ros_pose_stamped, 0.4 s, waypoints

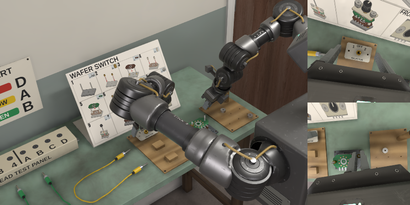R 569 -60 99, 45 7 -89, 15 -99 0, 11. L 661 175 51, 46 0 -89, 1 -100 0, 100. Base. Camera -419 842 1120, 67 -44 -60, -58 -81 -6
right_pose: {position: {x: 0.5691, y: -0.0604, z: 0.0990}, orientation: {x: -0.969, y: -0.075, z: -0.234, w: 0.018}}
right_gripper: {position: 0.0108}
left_pose: {position: {x: 0.6606, y: 0.1748, z: 0.0512}, orientation: {x: 0.971, y: 0.003, z: 0.237, w: 0.000}}
left_gripper: {position: 0.1001}
base: {forward: 0.0000, left: 0.0000, turn_left: 0.000}

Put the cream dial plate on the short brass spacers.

right_pose: {position: {x: 0.5486, y: -0.0296, z: 0.1000}, orientation: {x: -0.965, y: -0.115, z: -0.233, w: 0.028}}
right_gripper: {position: 0.0079}
left_pose: {position: {x: 0.6612, y: 0.1746, z: 0.0511}, orientation: {x: 0.972, y: 0.002, z: 0.237, w: 0.001}}
base: {forward: 0.0001, left: 0.0000, turn_left: 0.001}
